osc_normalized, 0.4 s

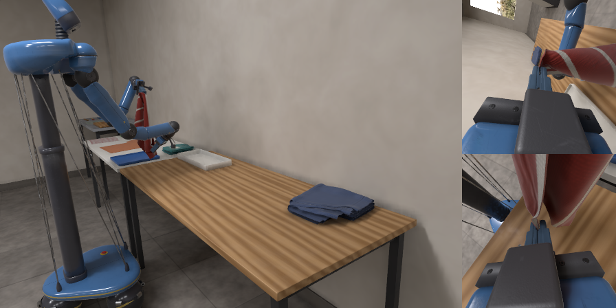R 467 13 154, -48 54 -69, 75 67 0, 5. L 476 95 529, -8 -94 -33, -10 33 -94, 2. Base. Camera -268 -2030 628, 53 81 -24, 83 -56 -5

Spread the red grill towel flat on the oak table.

[0.067, -0.164, 0.040, -0.079, -0.099, -0.139, 1.00, 0.068, 0.063, -0.086, 0.095, -0.076, 0.186, 1.00, 0.000, 0.000, 0.000]
